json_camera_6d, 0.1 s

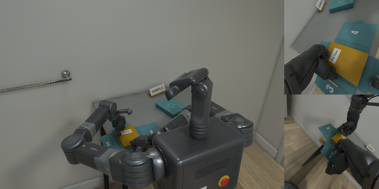R -19 298 1484, -9 79 61, -65 -51 57, 27, tips 16 18 106, 16 76 108, 6 43 74, -10 40 66, -21 39 59. L -109 209 1598, 10 93 34, -24 36 -90, 26, tips 16 -18 107, 17 -74 107, 6 -44 75, -10 -40 66, -21 -39 59. Base. Camera 1073, 3 -84 -55
{"right": {"position": [-0.019, 0.298, 1.484], "rotation": [-0.758, 0.338, -0.558, -0.646, -0.513, 0.566], "gripper": 0.027, "thumb": [0.016, 0.018, 0.106], "index": [0.016, 0.076, 0.108], "middle": [0.006, 0.043, 0.074], "ring": [-0.010, 0.040, 0.066], "little": [-0.021, 0.039, 0.059]}, "left": {"position": [-0.109, 0.209, 1.598], "rotation": [0.967, -0.005, -0.255, -0.236, 0.357, -0.904], "gripper": 0.026, "thumb": [0.016, -0.018, 0.107], "index": [0.017, -0.074, 0.107], "middle": [0.006, -0.044, 0.075], "ring": [-0.010, -0.040, 0.066], "little": [-0.021, -0.039, 0.059]}, "base": [0.000, 0.000, 0.000]}

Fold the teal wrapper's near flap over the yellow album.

{"right": {"position": [-0.020, 0.303, 1.490], "rotation": [-0.758, 0.338, -0.558, -0.646, -0.512, 0.566], "gripper": 0.027, "thumb": [0.016, 0.018, 0.106], "index": [0.016, 0.076, 0.107], "middle": [0.007, 0.043, 0.074], "ring": [-0.010, 0.040, 0.067], "little": [-0.021, 0.039, 0.059]}, "left": {"position": [-0.110, 0.219, 1.601], "rotation": [0.968, -0.007, -0.252, -0.234, 0.342, -0.910], "gripper": 0.029, "thumb": [0.016, -0.018, 0.107], "index": [0.016, -0.080, 0.110], "middle": [0.006, -0.043, 0.074], "ring": [-0.009, -0.040, 0.066], "little": [-0.021, -0.039, 0.059]}, "base": [0.000, 0.000, 0.000]}
